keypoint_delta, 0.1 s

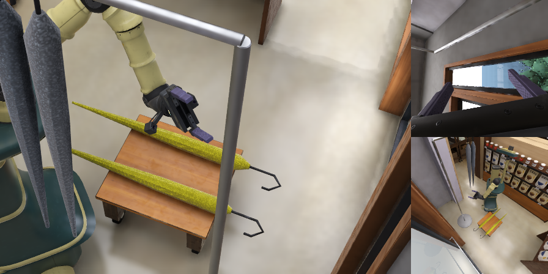R 33 1352 907, 46 -55 -69, 43 82 -37, 110. Camera 2527, 3 84 54, 100 -4 0

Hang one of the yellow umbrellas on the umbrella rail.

R500520499
